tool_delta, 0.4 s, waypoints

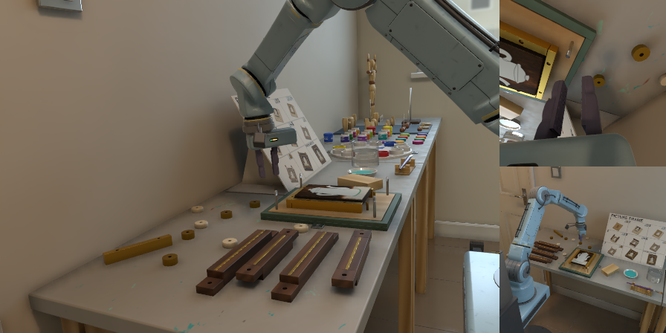R 18 200 904, 6 100 1, -98 6 -20, 20. Base. Camera 304, -1 20 98, 100 7 0

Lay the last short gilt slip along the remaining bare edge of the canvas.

R533571497505494434500 B500500500
